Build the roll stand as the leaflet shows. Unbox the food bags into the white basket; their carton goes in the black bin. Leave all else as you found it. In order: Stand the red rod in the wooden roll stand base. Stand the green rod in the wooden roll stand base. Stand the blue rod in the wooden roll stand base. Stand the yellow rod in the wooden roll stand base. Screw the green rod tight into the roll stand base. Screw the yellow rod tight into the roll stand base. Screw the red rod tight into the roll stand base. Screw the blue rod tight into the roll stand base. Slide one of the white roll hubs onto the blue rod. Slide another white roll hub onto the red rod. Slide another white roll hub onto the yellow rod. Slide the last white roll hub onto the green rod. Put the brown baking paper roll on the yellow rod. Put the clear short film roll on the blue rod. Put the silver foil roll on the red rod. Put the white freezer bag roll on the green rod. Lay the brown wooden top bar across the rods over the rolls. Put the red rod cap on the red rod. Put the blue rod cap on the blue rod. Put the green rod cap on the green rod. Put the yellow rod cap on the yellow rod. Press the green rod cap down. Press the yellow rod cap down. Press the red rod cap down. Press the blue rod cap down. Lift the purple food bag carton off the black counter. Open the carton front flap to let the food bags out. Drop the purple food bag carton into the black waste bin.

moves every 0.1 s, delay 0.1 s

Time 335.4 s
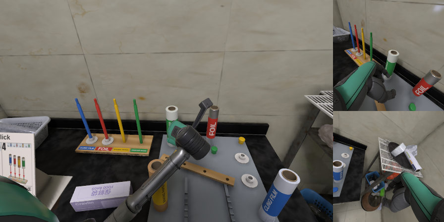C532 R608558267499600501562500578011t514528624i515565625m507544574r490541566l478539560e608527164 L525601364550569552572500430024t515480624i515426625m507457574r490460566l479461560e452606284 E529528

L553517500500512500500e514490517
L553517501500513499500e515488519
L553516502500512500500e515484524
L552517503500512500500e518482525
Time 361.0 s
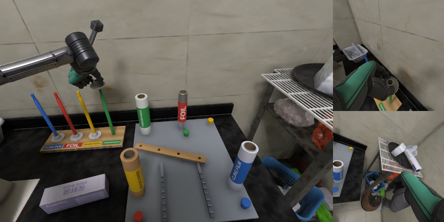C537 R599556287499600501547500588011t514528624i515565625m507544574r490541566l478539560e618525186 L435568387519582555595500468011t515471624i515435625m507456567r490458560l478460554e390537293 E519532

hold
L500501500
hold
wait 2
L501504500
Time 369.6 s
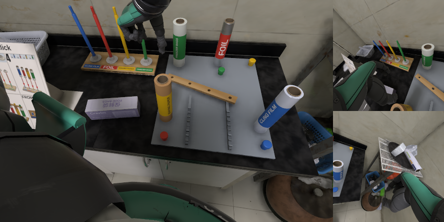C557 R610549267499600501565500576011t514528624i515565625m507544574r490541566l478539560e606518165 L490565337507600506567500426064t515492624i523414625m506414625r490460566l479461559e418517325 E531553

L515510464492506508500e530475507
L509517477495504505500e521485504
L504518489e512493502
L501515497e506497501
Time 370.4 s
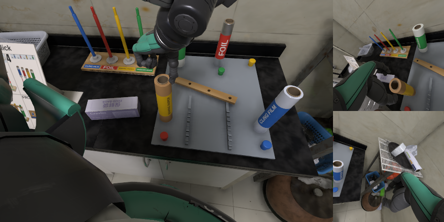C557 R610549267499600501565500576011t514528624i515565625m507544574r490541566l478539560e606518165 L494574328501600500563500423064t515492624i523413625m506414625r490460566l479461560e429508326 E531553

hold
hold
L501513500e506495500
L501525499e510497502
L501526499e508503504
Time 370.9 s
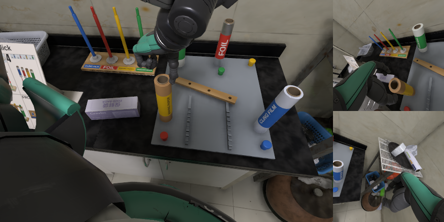C557 R610549267499600501565500576011t514528624i515565625m507544574r490541566l478539560e607518165 L494577328501600500563500423064t515492624i523413625m506414625r490460566l479461560e431507327 E531553

L500518500e506505503
L500510500
L500503500
hold
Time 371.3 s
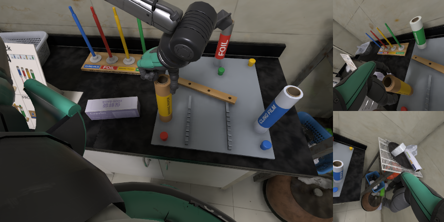C557 R610550267499600501565500576011t514528624i515565625m507544574r490541566l478539560e606518165 L494584328501600500563500423064t515492624i523413625m506414625r490460566l479461560e433509328 E531553

hold
L500501500t500494500i500505500m500506500
L500502500t500489500i500511500m500511500
Lt500488500i500512500m500512500
Lt500489500i500512500m500511500
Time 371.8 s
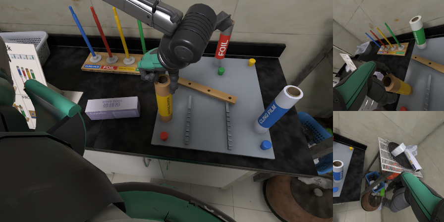C557 R610550267499600501565500576011t514528624i515565625m507544574r490541566l478539560e606518165 L494585328501600500563500423048t515485624i523421626m506422625r490460566l479461560e433509328 E531553

Lt500499500i500500499m500500499r500500499
Lt500495499i500500499m500501499r500499498l500499498
Lt501490498i500501499m500502498r500500497l500500497 E502498
Li500503500m500504499r500500497 E511482
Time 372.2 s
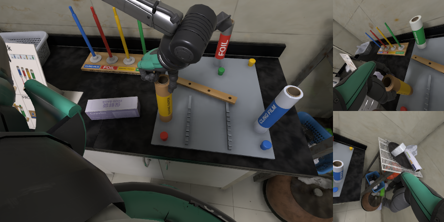C557 R610550267499600501565500576011t514528624i515565625m507544574r490541566l478539560e606518165 L494585328501600500563499423042t515481624i524424625m506424625r490460564l479461558e433509328 E531553

Lt501490499i499507500m500508499r500500497l501500497 E527454
Lr500500497 E543425
Lt500490498r500500497l501499498 E550411
Li500505499r500500497l500500498 E546419
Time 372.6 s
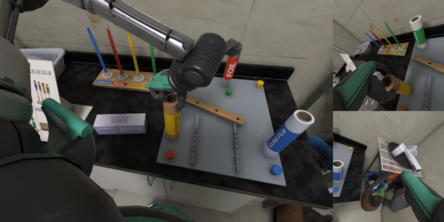C543 R613554248499600501575500566011t514528624i515565625m507544574r490541566l478539560e596523147 L507590324501600500552500415041t515482624i523426626m506425625r490460561l479460555e447514333 E539539

E530446
Lt501488498r500499497l500500498
hold
hold
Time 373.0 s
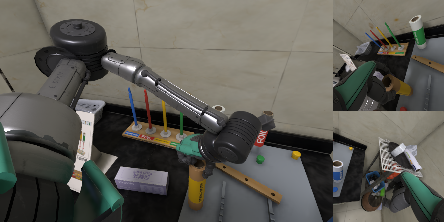C532 R615559235500600501581500558011t514528624i515565625m507544574r490541566l478539560e587527136 L517594321501600500543500410041t515482624i524426625m507425625r491459557l479460552e457518336 E545529

Lr499499499l500499499
hold
hold
L500491500r500498499l500499499
L499480501
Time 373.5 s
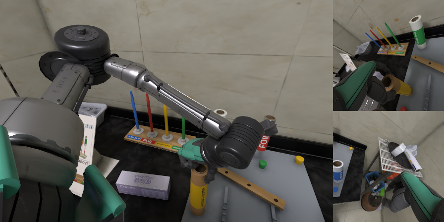C531 R615559235500600501581500558011t514528624i515565625m507544574r490541566l478539560e586527136 L517593321501600500543499410041t515482624i524426625m507425625r490458556l478459551e457518336 E545528

L498467507500502500500
L496459514500504500500
L492458526500507500500
L489462535500510500500
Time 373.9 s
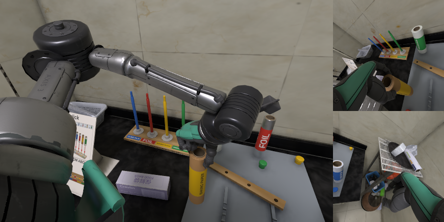C531 R615559235499600501581500558011t514528624i515565625m507544574r490541566l478539560e586527136 L515576329501600500536499407041t515482624i524426625m507425625r490457556l478458551e447516335 E545528

L487465542500513500500e458508490
L487466543500513500500
L487467543501513500500
L487467543501513500500
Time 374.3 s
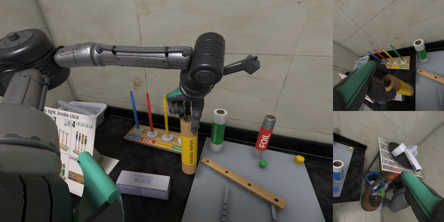C532 R614558234500600501581500558011t514528624i515565625m507544574r490541566l478539560e587527136 L510562347501600500518500402041t515482624i524426625m507425625r490457556l478458551e430520331 E545528

L488467543501513501500
L487467543501513501500
L487467543501513500500
L487467544500513500500
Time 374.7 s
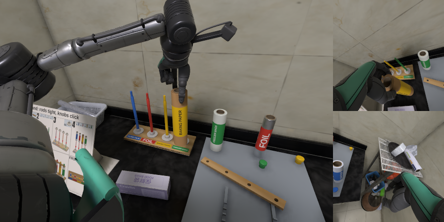C532 R614558234500600501581500558011t514528624i515565625m507544574r490541566l478539560e586527136 L506550363500600500502500400041t515482624i524426625m507425625r490457556l478458551e423524329 E545528

L488468543500513500500
L488468543501513500500e498496498
L488467543501513500500e501491498
L487467543501513500500
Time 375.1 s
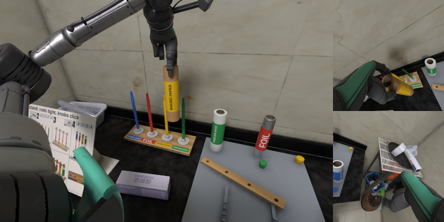C532 R614558234500600501581500558011t514528624i515565625m507544574r490541566l478539560e587527136 L501537381500600500484500401041t515482624i524426625m507425625r490457556l478458551e423523328 E545528

L487468543501514500500
L488470544501514500500
L488475543501513500500
L489483540501512500500
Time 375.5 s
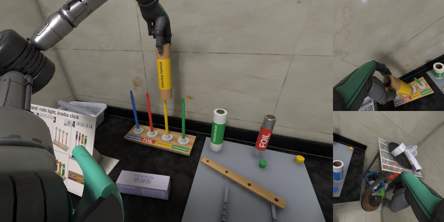C532 R614558234500600501581500558011t514528624i515565625m507544574r490541566l478539560e586527136 L495524401500600500464500407041t515482624i524426625m507425625r490457556l478458551e429517329 E545528

L494498526501508500500
L498511512501504500500
L500515502
L500511500
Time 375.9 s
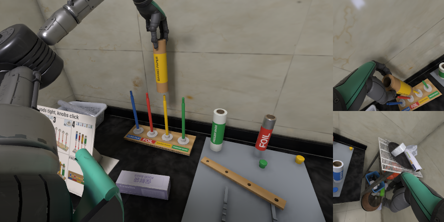C532 R614558234500600501581500558011t514528624i515565625m507544574r490541566l478539560e586527136 L493527407500600501459501409041t515482624i524426625m507425625r490457556l478458551e430518330 E545528

L501505499
hold
hold
hold
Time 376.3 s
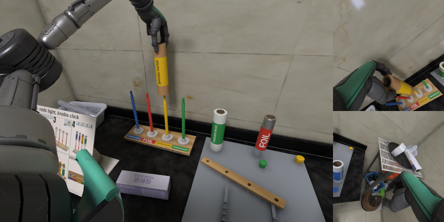C532 R614558234500600501581500558011t514528624i515565625m507544574r490541566l478539560e586527136 L494529407500600501459501409041t515482624i524426625m507425625r490457556l478458551e430519330 E545528

hold
hold
L502508500e497500499
L504519501
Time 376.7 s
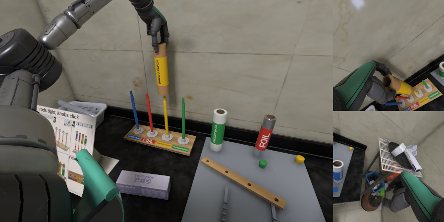C532 R614558234500600501581500558011t514528624i515565625m507544574r490541566l478539560e587527136 L494530407500600501459501409041t515482624i524426625m507425625r490457556l478458551e430519330 E545528

L503532501
L502543500
L500548500
L500550500
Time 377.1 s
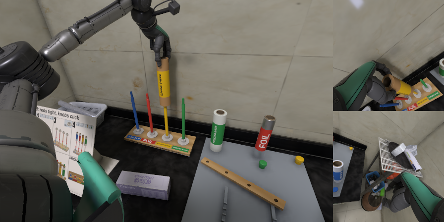C532 R615559235499600501581500558011t514528624i515565625m507544574r490541566l478539560e587527136 L495547407500600501459501409041t515482624i524426625m507425625r490457556l478458551e425526330 E545528

L500550500
L500550499
L500547499
L500543499500500499500
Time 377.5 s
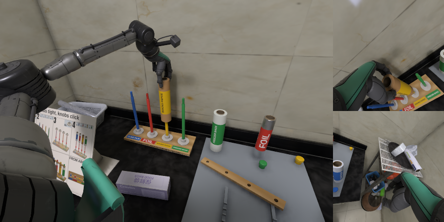C531 R615559235500600501581500558011t514528624i515565625m507544574r490541566l478539560e587527136 L495567407500600501459501409041t515482624i524426625m507425625r490457556l478458551e421532329 E545528

L500533500
L500524500
L500516500
L500511499
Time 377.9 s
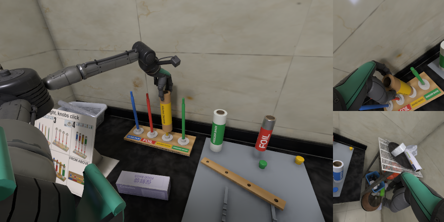C532 R615559235500600501581500558011t514528624i515565625m507544574r490541566l478539560e587527136 L495579407500600501458501409041t515482624i524426625m507425625r490457556l478458551e420535328 E545528

hold
L500501500
hold
L500499500
hold
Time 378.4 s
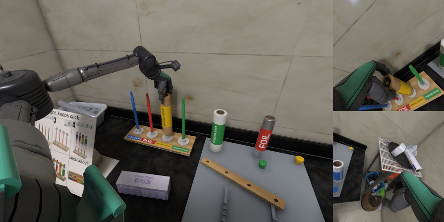C531 R615559235500600501581500558011t514528624i515565625m507544574r490541566l478539560e587527136 L495580407500600501459501409041t515482624i524426625m507425625r490457556l478458551e420535328 E545528

hold
hold
L500498499
hold
hold
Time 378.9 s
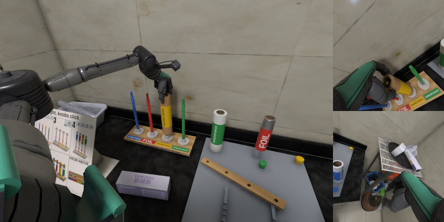C531 R615559235500600501581500558011t514528624i515565625m507544574r490541566l478539560e587527136 L495580407500600501459501409041t515482624i524426625m507425625r490457556l478458551e420535328 E545528

L500499500
hold
L500501500
L499504500
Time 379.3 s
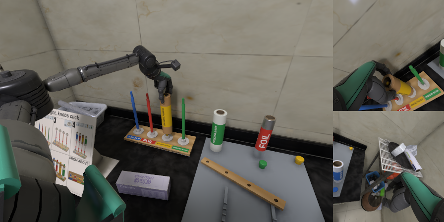C531 R615559235500600501581500558011t514528624i515565625m507544574r490541566l478539560e587527136 L495580407501600501458501409041t515482624i524426625m507425625r490457556l478458551e420535328 E545528

L499506500
L499506500
L499505500
L498503500
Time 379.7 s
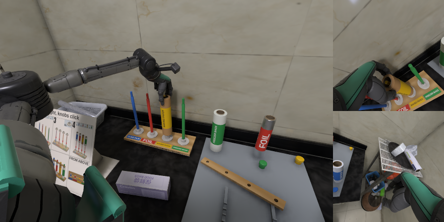C531 R615559235500600501581500558011t514528624i515565625m507544574r490541566l478539560e587527136 L495583407500600501458501409041t515482624i524426625m507425625r490457556l478458551e420536328 E545528

L498502500
L499502500
hold
hold
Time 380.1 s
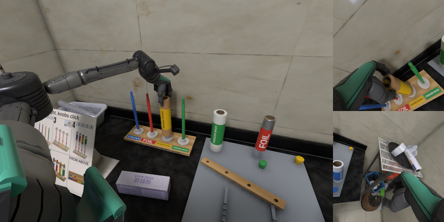C531 R615559235500600501581500558011t514528624i515565625m507544574r490541566l478539560e587527136 L494584407500600501458501409041t515482624i524426625m507425625r490457556l478458551e420536328 E545528

hold
L500501499
L500503499
L500504499
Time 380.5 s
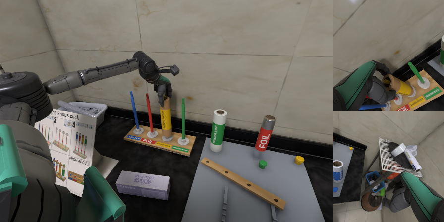C531 R615559235500600501581500558011t514528624i515565625m507544574r490541566l478539560e587527136 L494585407501600501458501409041t515482624i524426625m507425625r490457556l478458551e419536328 E545528

L500504500
L500504500
L500503500
hold
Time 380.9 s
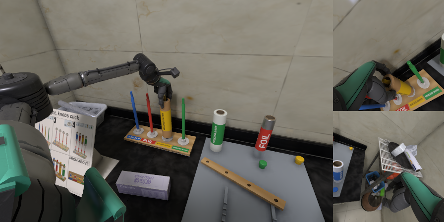C531 R615559235500600501581500558011t514528624i515565625m507544574r490541566l478539560e587527136 L495586407501600501458501409041t515482624i524426625m507425625r490457556l478458551e420536328 E545528

hold
hold
L499499500
L499496500
hold
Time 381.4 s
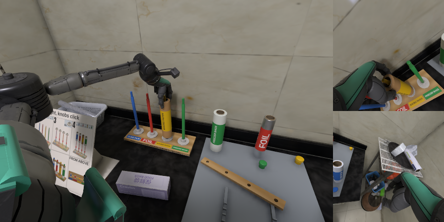C532 R615559235500600501581500558011t514528624i515565625m507544574r490541566l478539560e587527136 L494586407500600501458501409041t515482624i524426625m507425625r490457556l478458551e419536328 E545528

L500497501
hold
hold
L499500500
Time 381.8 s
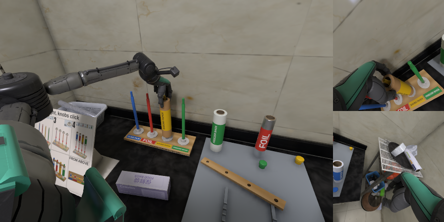C531 R615559235500600501581500558011t514528624i515565625m507544574r490541566l478539560e587527136 L494586407500600501458501409041t515482624i524426625m507425625r490457556l478458551e420536328 E545528

L499502500
L499503500
L500503500
hold
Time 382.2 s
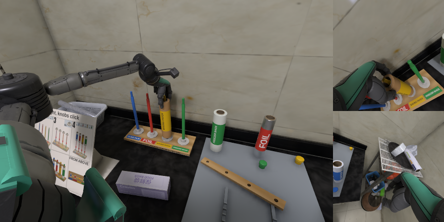C531 R615559235500600501581500558011t514528624i515565625m507544574r490541566l478539560e587527136 L494587407500600501458501409041t515482624i524426625m507425625r490457556l478458551e419537328 E545528

hold
hold
L500503499
L500506499
hold
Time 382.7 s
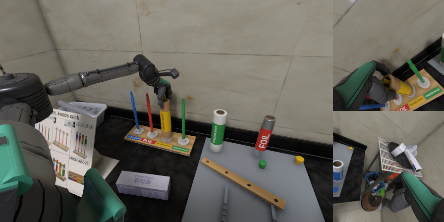C531 R615559235500600501581500558011t514528624i515565625m507544574r490541566l478539560e587527136 L494588407501600501458501409041t515482624i524426625m507425625r490457556l478458551e419537328 E545528

L500502500
hold
hold
L500498500t501491499i499503499m500505498
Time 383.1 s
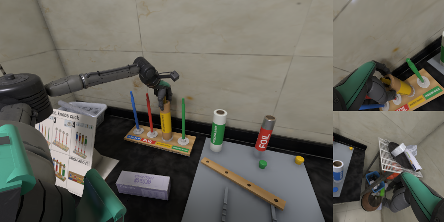C531 R615559235500600501581500558011t514528624i515565625m507544574r490541566l478539560e587527136 L494589407501600501458501409041t515482624i524426625m507425625r490457556l478458551e420537328 E545528

L500497500t500497500i500501500m500502500
Lt500501500i500499500m500499500
Lt500501500i500499500
Lt500502500i500498500m500498500
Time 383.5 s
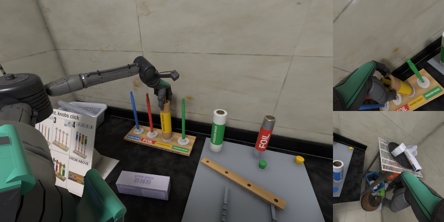C531 R615559235500600501581500558011t514528624i515565625m507544574r490541566l478539560e587527136 L494589407501600501458501409044t515483624i524425625m507424626r490457556l478458551e420537328 E545528

Lt500502500i500497500m500497500
Lt500505500i500494500m500494500r500501501l500501501
Lt500509500i500491500m500491500r500501502
Lt500507500r500502506l500501504
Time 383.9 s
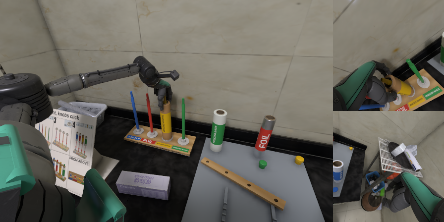C531 R615559235500600501581500558011t514528624i515565625m507544574r490541566l478539560e587527136 L494588407501600501458501409060t515491625i524417625m507416626r490458557l478459552e420537328 E545528

L499501500r500501504
Li500498500r500501507l501501506
hold
Lr500501503l501501504
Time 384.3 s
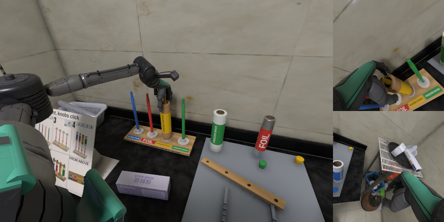C531 R615559235500600501581500558011t514528624i515565625m507544574r490541566l478539560e587527136 L494589407500600501458501409064t515493624i524414625m507414626r490460565l479461558e419537328 E545528

Lr500500501
Lr500500501l500500501 E492502
E468508
E439516
E419521
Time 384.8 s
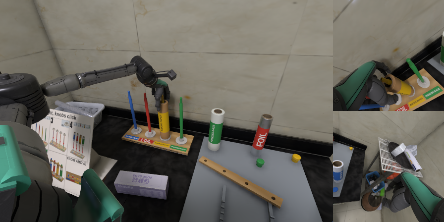C533 R614558242500600501578500563011t514528624i515565625m507544574r490541566l478539560e592527141 L483588407500600501464501407065t515493624i524414625m507414626r490460566l479461560e414536323 E542529

E421520
E445514
hold
hold
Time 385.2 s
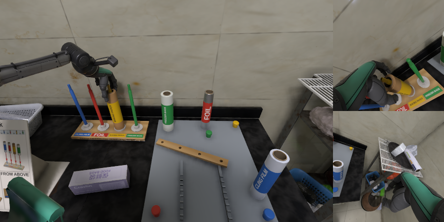C538 R605556276499600501556500583011t514528624i515565625m507544574r490541566l478539560e613525173 L431586396500600501493501400065t515493624i524414625m507414626r490460566l479461560e389534295 E525534

hold
hold
hold
hold
L500479500t500498500i500502500m500502500
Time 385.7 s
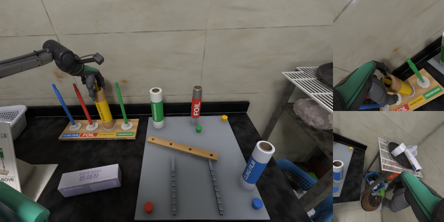C538 R603556278499600501554500584011t514528624i515565625m507544574r490541566l478539560e614525176 L427586394500600501495501400064t515493624i524414625m507414626r490460566l479461560e388534293 E523534

L503458498500501500500t500495500i500503500r500500499
L514450493500505500500t500498500i500502500r499500500
L526458486500509500500r499500500
L539471480500514500500r500500501
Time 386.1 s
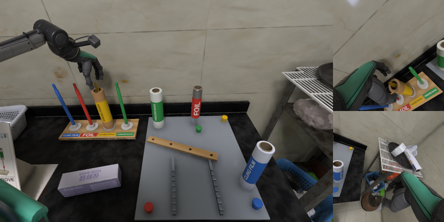C538 R603556278499600501554500584011t514528624i515565625m507544574r490541566l478539560e614525176 L433569391500600501489501401060t515490624i524416625m507416626r490460566l479461560e388532293 E523534

L547483475499517500500
L550493473499519500500
L551498473500519500500
L551501473500519500500e505494505
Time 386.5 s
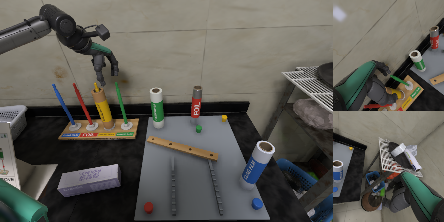C538 R603556278499600501554500584011t514528624i515565625m507544574r490541566l478539560e614525176 L455565379500600501461501408060t515490624i524416625m507416626r490460567l479461560e388532294 E523534

L551503473500519500500e507491506
L551503473499519499500
L551504473499519499500
L551502473500519500500
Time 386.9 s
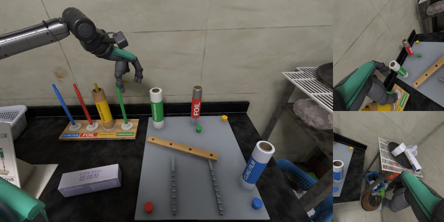C538 R603556278499600501554500584011t514528624i515565625m507544574r490541566l478539560e614525176 L476566367500600501438501422060t515490624i524416625m507416626r490460567l479461560e392528297 E523534

L551503473500519500500
L551503473500519499500
L551503473499518499500e520489517
L551503473500518500500e522487517
